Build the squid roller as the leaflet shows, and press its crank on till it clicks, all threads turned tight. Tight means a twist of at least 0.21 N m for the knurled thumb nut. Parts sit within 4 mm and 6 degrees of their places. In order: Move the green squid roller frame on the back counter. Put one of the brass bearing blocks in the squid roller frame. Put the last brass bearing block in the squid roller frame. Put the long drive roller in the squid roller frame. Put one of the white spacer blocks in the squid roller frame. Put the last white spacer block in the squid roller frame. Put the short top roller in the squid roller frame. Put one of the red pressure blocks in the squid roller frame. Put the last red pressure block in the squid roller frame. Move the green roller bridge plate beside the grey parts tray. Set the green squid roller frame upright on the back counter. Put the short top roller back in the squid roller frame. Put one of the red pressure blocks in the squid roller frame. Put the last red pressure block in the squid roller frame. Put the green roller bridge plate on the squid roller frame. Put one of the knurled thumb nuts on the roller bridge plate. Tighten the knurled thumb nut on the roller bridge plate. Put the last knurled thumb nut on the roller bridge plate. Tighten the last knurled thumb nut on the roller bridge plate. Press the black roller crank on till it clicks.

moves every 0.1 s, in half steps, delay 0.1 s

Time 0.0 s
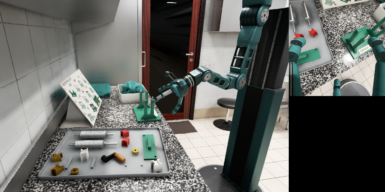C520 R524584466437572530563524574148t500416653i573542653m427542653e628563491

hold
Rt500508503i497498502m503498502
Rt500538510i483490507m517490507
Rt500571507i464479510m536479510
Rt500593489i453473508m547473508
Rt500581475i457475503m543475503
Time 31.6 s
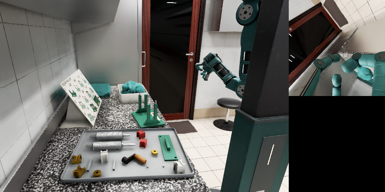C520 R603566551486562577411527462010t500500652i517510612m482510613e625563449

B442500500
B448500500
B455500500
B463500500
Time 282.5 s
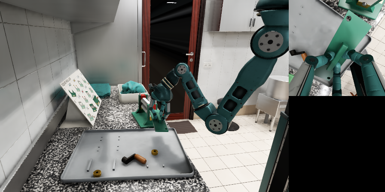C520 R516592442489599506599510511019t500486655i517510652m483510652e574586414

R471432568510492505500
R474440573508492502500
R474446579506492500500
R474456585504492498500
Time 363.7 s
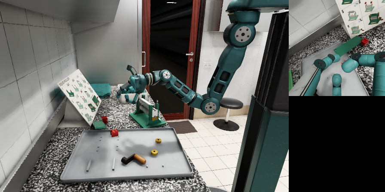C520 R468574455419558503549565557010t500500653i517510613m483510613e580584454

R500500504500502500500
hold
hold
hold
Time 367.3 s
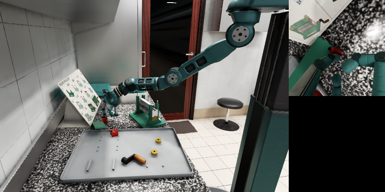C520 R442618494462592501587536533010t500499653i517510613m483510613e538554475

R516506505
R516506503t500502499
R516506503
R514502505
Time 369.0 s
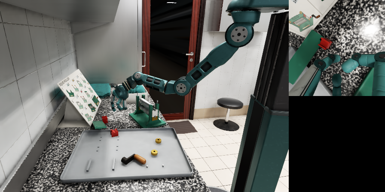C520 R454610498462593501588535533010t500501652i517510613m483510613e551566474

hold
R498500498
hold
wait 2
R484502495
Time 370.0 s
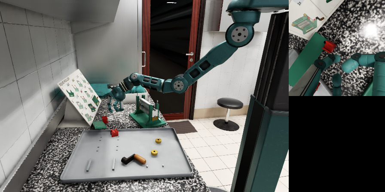C520 R449611496462593501588535533010t500501652i517510613m483510613e546562475

R465508488
R478512493500498500500
R490518497
R498520500500500500500
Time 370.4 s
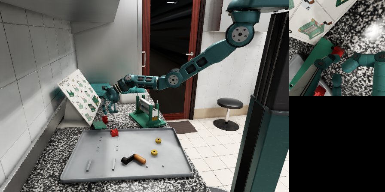C520 R442613494462593501588535533010t500501652i517510613m483510613e539555475

R502518500
R502514500
R500512500
R500510500
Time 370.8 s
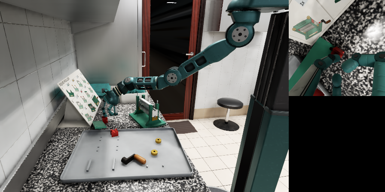C520 R441618494463593500587535534010t500501652i517510613m483510613e538553475

R500510500
Rt500499500
hold
Rt500499501
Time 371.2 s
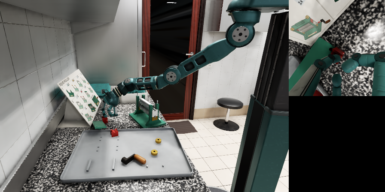C520 R441618494462593500587535534010t500501652i517510613m483510613e537552476

Rt500499501
hold
R504508502
Rt500498501
R508508504
R510508503
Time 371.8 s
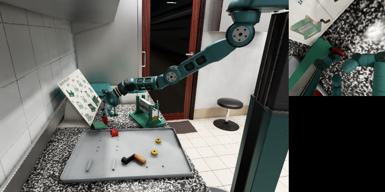C520 R441618494462593500587536534010t500500652i517510613m483510613e537552476

R512506505t500500501
R514506505
R516506505t500503499
R516508503
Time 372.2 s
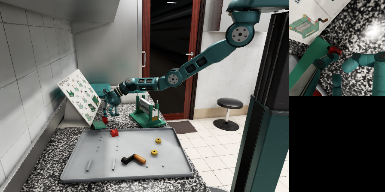C520 R443618495462592500587536533012t500497654i517510613m483510613e540555476

R514508503t500504498
R514510503t500503498
R514508503
R514506505
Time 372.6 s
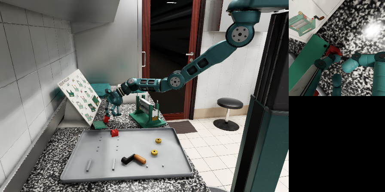C520 R446619496462593500587535534011t500501652i517510613m483510613e543559475

R514504505t500499500
R516504505t500499501
R518502507
R520496509
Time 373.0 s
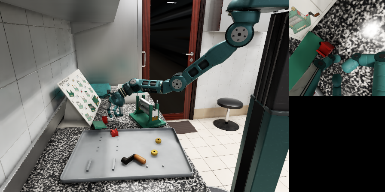C520 R449620497463593500587535534010t500501652i517510613m483510613e546561475

R518482507
R514470505
R510458503
R508456502
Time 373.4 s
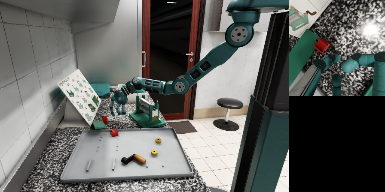C520 R453617498462593501587535534010t500500653i517510613m483510613e550565475

R504472502
R502490500
hold
hold
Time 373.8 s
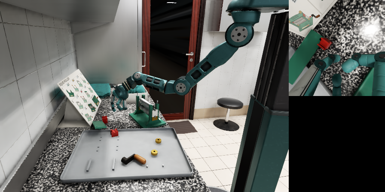C520 R454610498463593500587535534010t500500653i517510613m483510613e551566475

R482502493
R463506486
R455508482
R457508484
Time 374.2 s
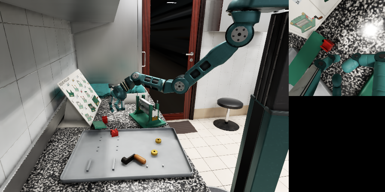C520 R451611497463593500587535534010t500500653i517510613m483510613e547563475

R461508484
R467510488
R480516493
R494522496
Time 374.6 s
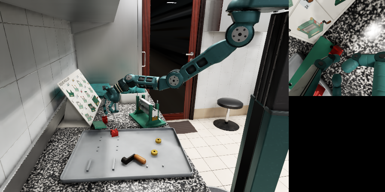C520 R442613494463593500588535534010t500500653i517510613m483510613e539555475

R500522500
R500516502
R500512502
R502512500
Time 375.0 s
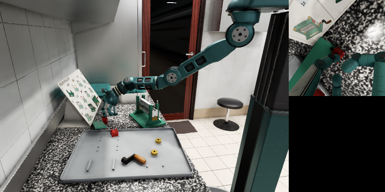C520 R441617493463593500587535534010t500500653i517510613m483510613e537553475

R500508500
R502510500
R504510500t500499500
R506510500
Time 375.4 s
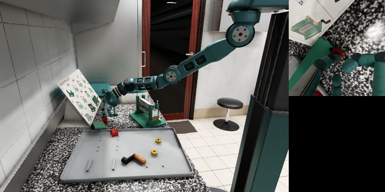C520 R441618494462593500587535534010t500501653i517510613m483510613e536551476

R510508501
R512508501
R514508501
R516508503t500503499
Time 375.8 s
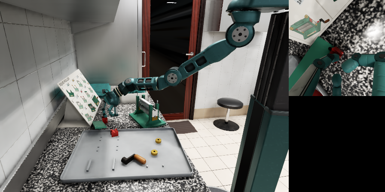C520 R442618494462592501587536534011t500498653i517510613m483510613e538554475

R518508503
R516510503
R516512503t500503499
R516512503
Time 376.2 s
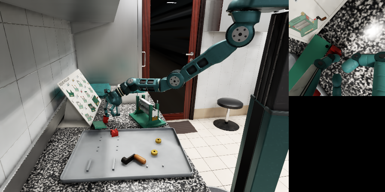C520 R445619495462592500587536533010t500501652i517510613m483510613e542558475

R514512501
R510508501t500498501
R506502502t500498501
Rt500497501
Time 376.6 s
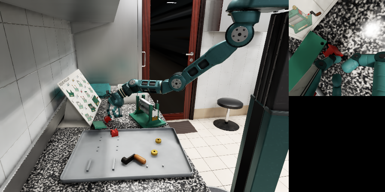C520 R448621495463593500587535534011t500503652i517510613m483510613e544560475

hold
hold
hold
R504502502
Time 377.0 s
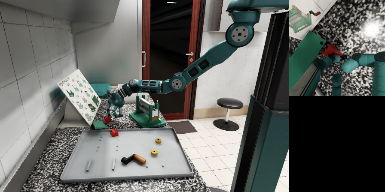C520 R448621495463593500587535534010t500500652i517510613m483510613e545561475

R510504503
R514504505
R516504507
R518500507
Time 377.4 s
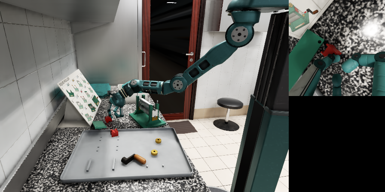C520 R450621496463593500587535534010t500500652i517510613m483510613e546562475

R520496507
R514476505
R508458504
R504446502
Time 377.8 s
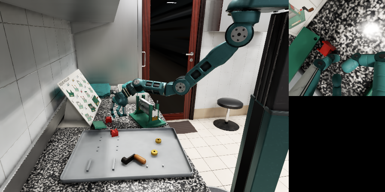C520 R454619497463593500587535534010t500500653i517510613m483510613e550566474

R504450502
R504468500
hold
hold
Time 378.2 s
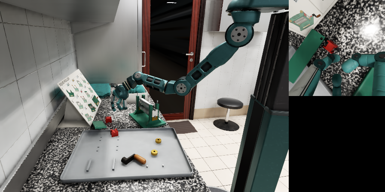C520 R455609498463593501587535534010t500500653i517510613m483510613e551566474

hold
R500494502506496502500
R502486504510490501500
R506482506514486501500
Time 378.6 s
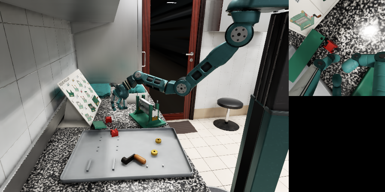C520 R455609498462592502586535536010t500500653i517510613m483510613e551567474

R508478508518484501500
R511476509522480501500
R513468509526474503500
R515460511532468504500
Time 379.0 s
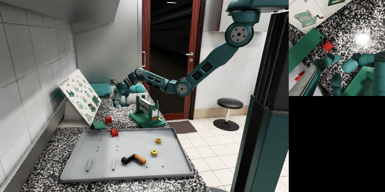C520 R457603500460591511580529553010t500500653i517510613m483510613e552567474

R519454513538464504500
R523452513542462504500
R525454511544462502500
R526456509544460502500
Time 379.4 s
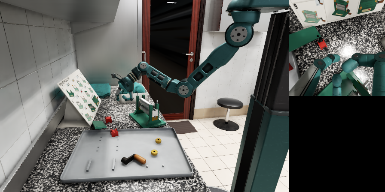C520 R461593503452584525561511578010t500500653i517510613m483510613e554569474

R528460505542460504500
R528466501542460504500
R528470497542458502500
R530476494540458500500
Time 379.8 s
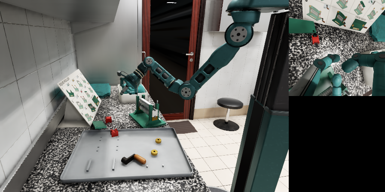C520 R467585504441573535535484592010t500500653i517510613m483510613e558571473

R530480490538460502500
R525482489532466502500
R521486489526470501500
R519490489522476499500
